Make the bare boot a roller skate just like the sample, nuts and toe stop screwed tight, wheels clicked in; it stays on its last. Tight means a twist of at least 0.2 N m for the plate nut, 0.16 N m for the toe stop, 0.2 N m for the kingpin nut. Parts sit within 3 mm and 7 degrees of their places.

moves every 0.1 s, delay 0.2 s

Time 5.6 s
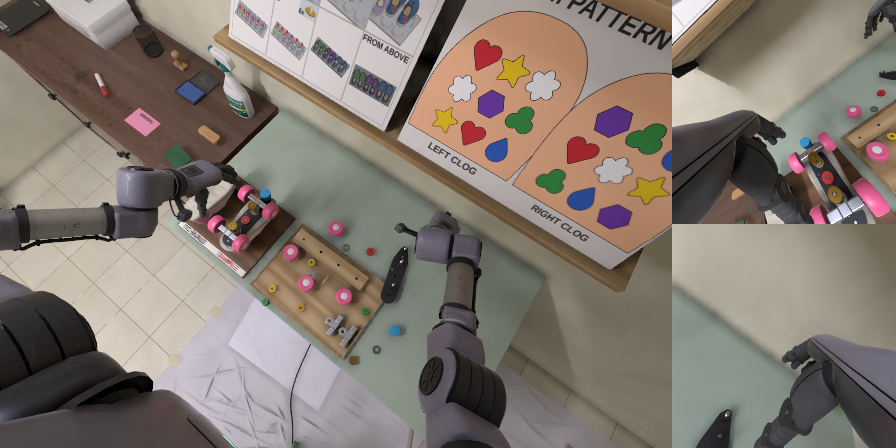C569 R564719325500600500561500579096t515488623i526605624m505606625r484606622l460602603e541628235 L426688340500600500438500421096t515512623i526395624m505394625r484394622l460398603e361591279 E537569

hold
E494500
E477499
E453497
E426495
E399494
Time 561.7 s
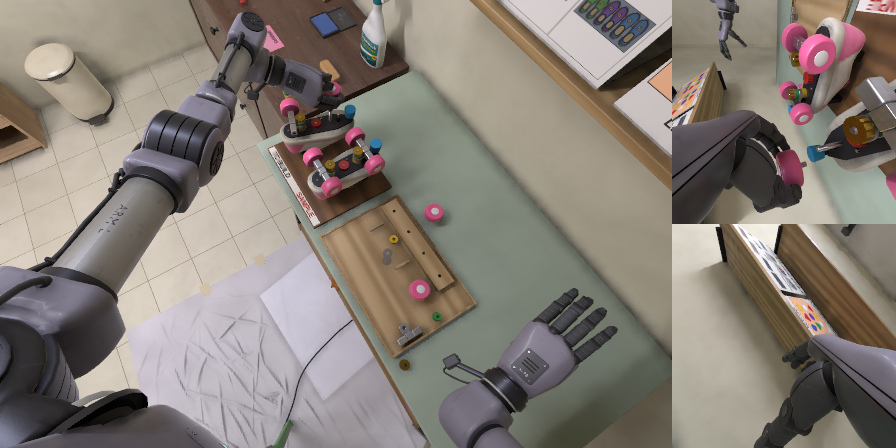C569 R589641263581544538517420558096t515488623i526605624m505606625r484606622l460602603e514645154 L490661400560558556432500573044t515483624i523425625m505424625r488457555l472460551e440601317 E533569

Lt503478496m500511497
hold
hold
hold
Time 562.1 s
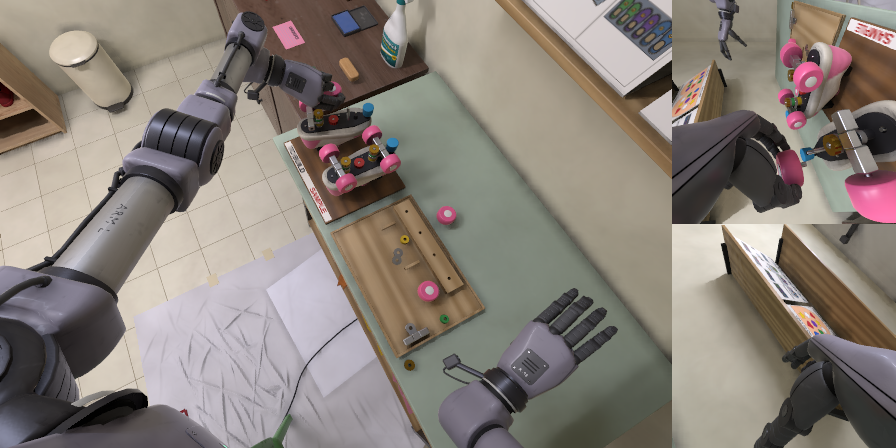C568 R593641264581544538517420557096t515488623i526605624m505606625r484606622l460602603e516645156 L495660402560557555432500574044t515483624i523424625m505424625r488457555l472460551e445601320 E533569

hold
L499500501499497501500
L499500499497493501500
L500501495495488501500
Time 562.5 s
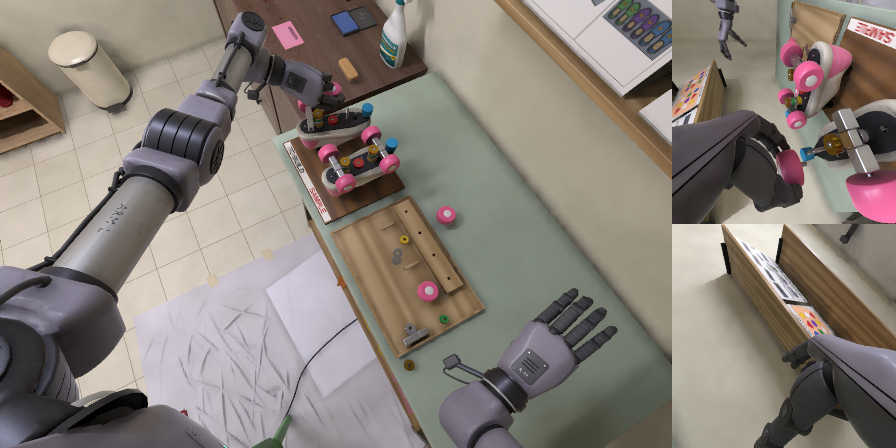C568 R593641264581544538517420557096t515488623i526605624m505606625r484606622l460602603e516645155 L495660401560558556432500573044t516483624i523424625m505424625r488457555l472460551e443604318 E533569

L501499495494483501500
L501499495492479501500
L501498494490477502500
L501498494490475502500t501478495
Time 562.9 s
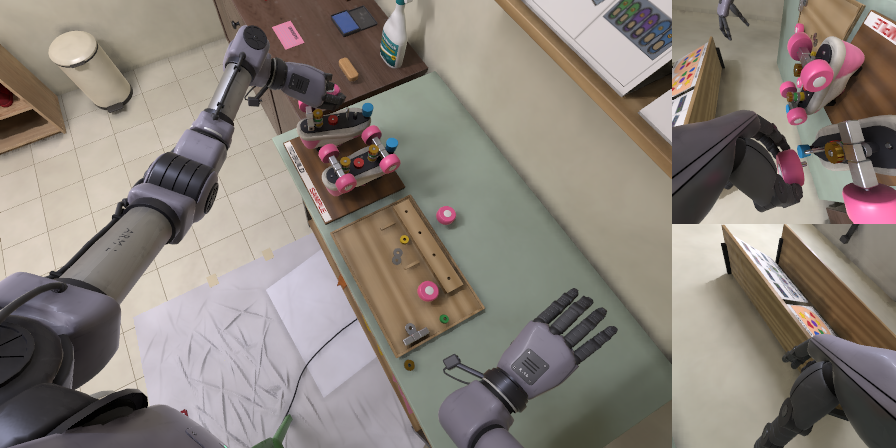C568 R593641264581544538517420557096t515488623i526605624m505606625r484606622l460602603e516645155 L494661400545564562418504557044t516483624i523424625m505424625r488457555l472460551e436621307 E533569

L501498496490474502500
L501499496490474502500
L501499496490474502500
L500499496490474503500
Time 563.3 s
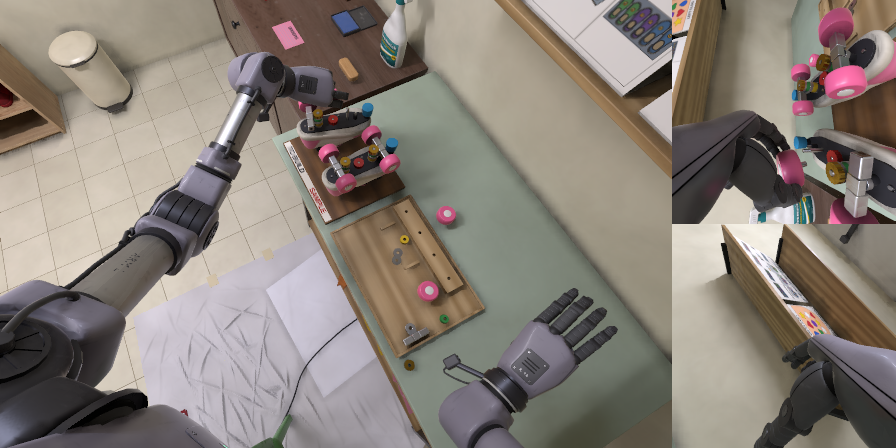C568 R593641264581544538517420557096t515488623i526605624m505606625r484606622l460602603e516645155 L493660398519575563403507521044t515483624i523424625m505424625r488457555l472460551e438630298 E533569

L500499497490474503500
L500499497490474501500
L500499497490474500500
L499499497489473499500
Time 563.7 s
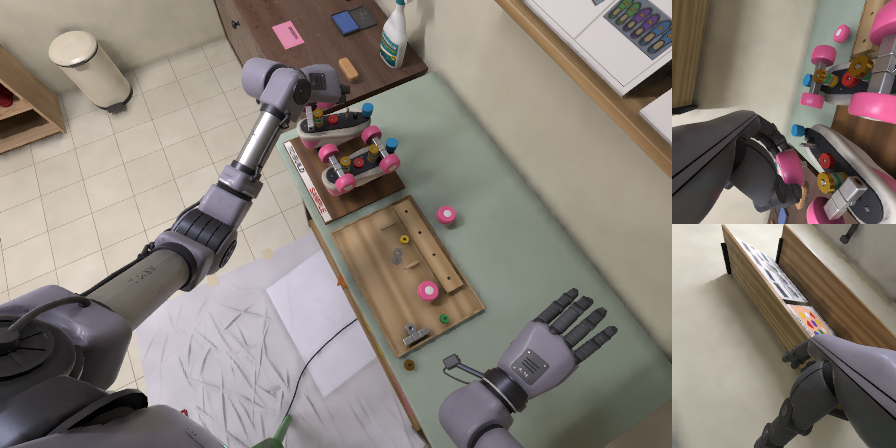C568 R593641264581544538517420557096t515488623i526605624m505606625r484606622l460602603e516645156 L492660396494585553402504481044t515483624i523424625m505424625r488457555l472460551e447633293 E533569

L499499498489473498500
L499500498490474498500
L498500498490474498500
L498500498490474497500
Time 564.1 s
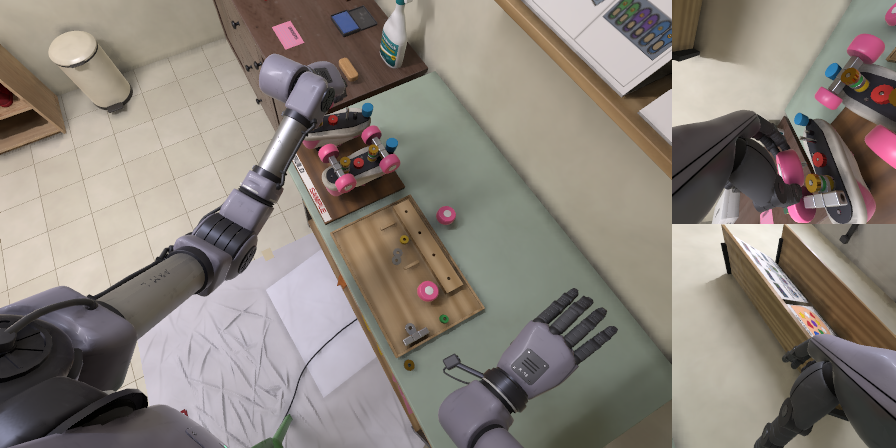C568 R593641264581544538517420557096t515488623i526605624m505606625r484606622l460602603e516645155 L491660394479592533417501444044t515483624i523424625m505424625r488457555l472460551e455632293 E533569

L498499498491474497500
L497499497492474495500
L497499497493474494500
L496500497494474493500
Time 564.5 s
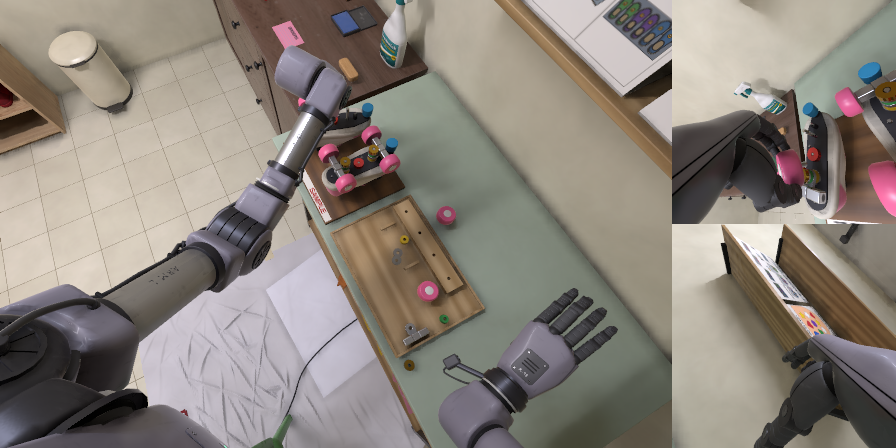C568 R593641264581544538517420557096t515488623i526605624m505606625r484606622l460602603e516645155 L490660392476596510446495416044t515483624i523424625m505424625r488457555l472460551e461629295 E533569

L496500497495474492500
L496499497497474490500
L496499496499474490500
L495500495501474490500
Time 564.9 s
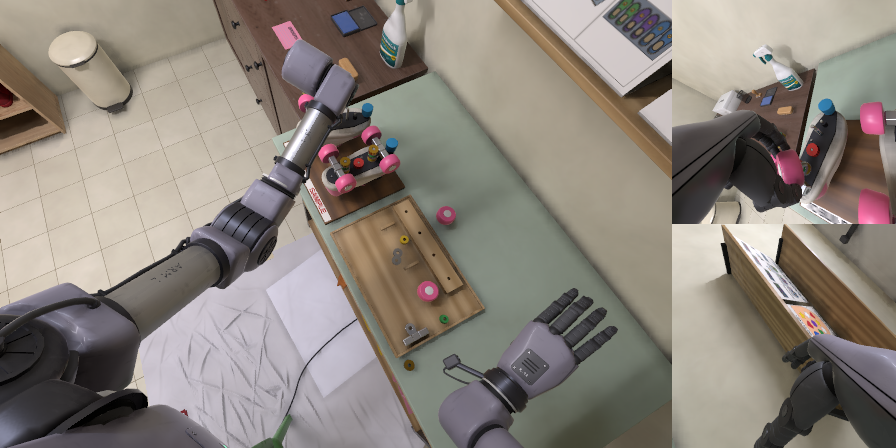C568 R593641264581544538517420557096t515488623i526605624m505606625r484606622l460602603e516645155 L488660390487599494482492402044t515483624i523424625m505424625r488457555l472460551e462628295 E533569

L496500495502474490500
L495501495503474491500
L495500495504474491500
L496500494504474491500
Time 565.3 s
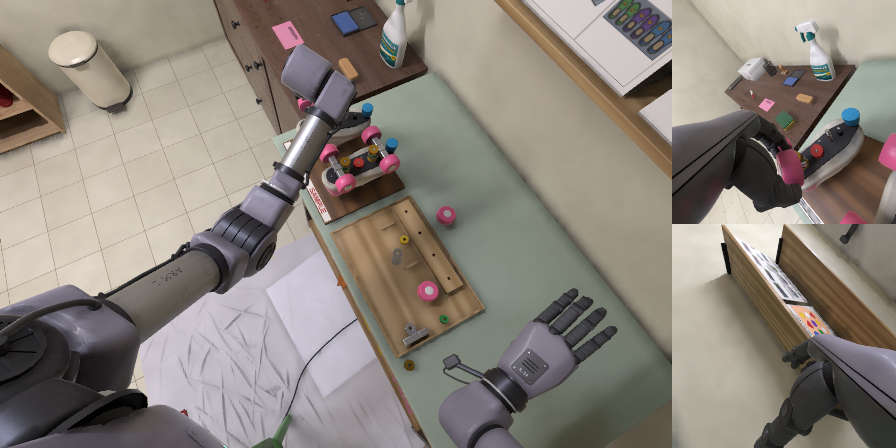C568 R593641264581544538517420557096t515488623i526605624m505606625r484606622l460602603e516645155 L487660388505600495520494402044t515483624i523424625m505424625r488457555l472460551e461631292 E533569

L496500494504474491500
L496501494504474491500
L496501493505475492500
L497500493507474493500
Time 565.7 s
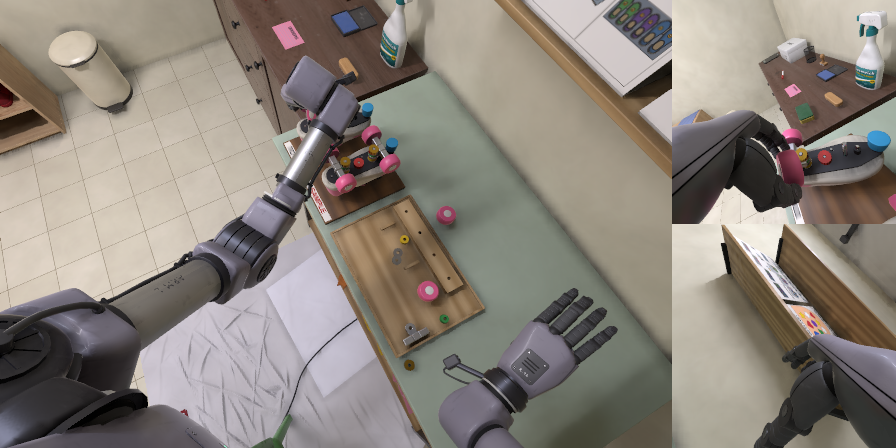C568 R593641264581544538517420557096t515488623i526605624m505606625r484606622l460602603e516645155 L486660386519598507556495418044t515483624i523424625m505424625r488457555l472460551e462634288 E533569

L498500493508474493500
L498501494508475494500
L497501494508475494500
L498501494508474494500m500512496
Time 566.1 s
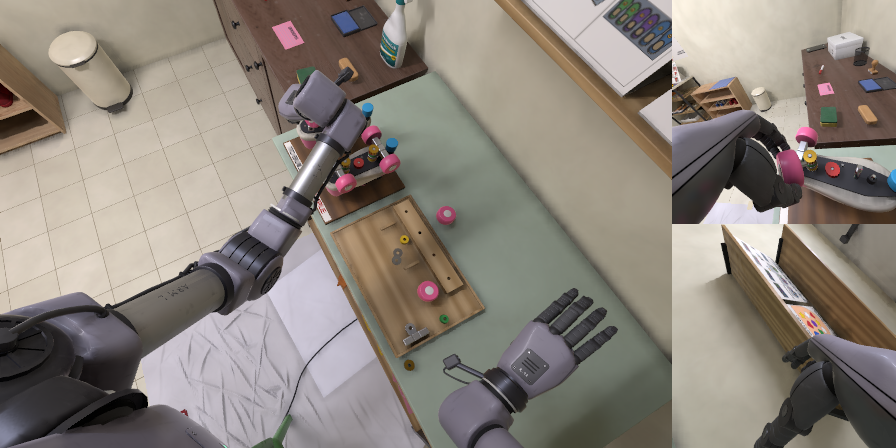C568 R593641264581544538517420557096t515488623i526605624m505606625r484606622l460602603e516645155 L485660383524593527583495445044t515483624i523424625m505424625r488457555l472460551e465635283 E533569

L498501493509474494500
L499501493509474494500
L498501494508476494500
L499500496507479494500
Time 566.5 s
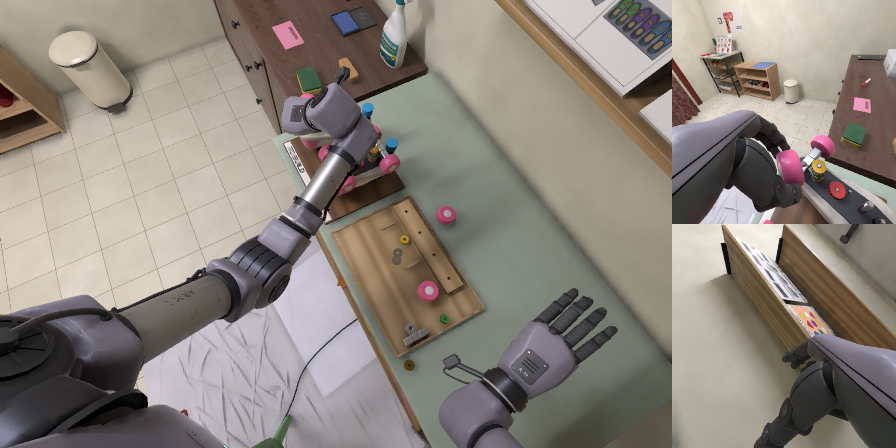C568 R593641264581544538517420557096t515488623i526605624m505606625r484606622l460602603e516645155 L483660381517587547598491480044t515483624i523425625m505424625r488457555l472460551e469635281 E533569

L499500496506482495500
L499500497504486497500
L500501498502492498500
L500500500501496499500
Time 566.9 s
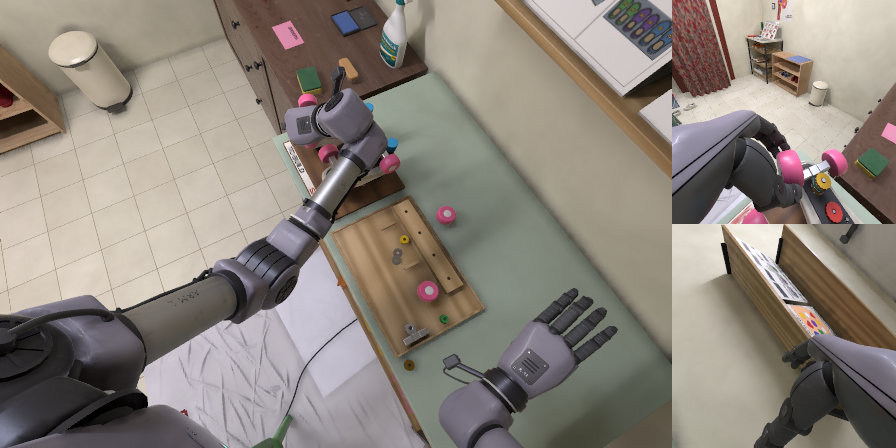C568 R593641264581544538517420557096t515488623i526605624m505606625r484606622l460602603e516645155 L482660380508580560598484509044t515483624i523425625m505424625r488457555l472460551e472633281 E533569

hold
hold
hold
hold
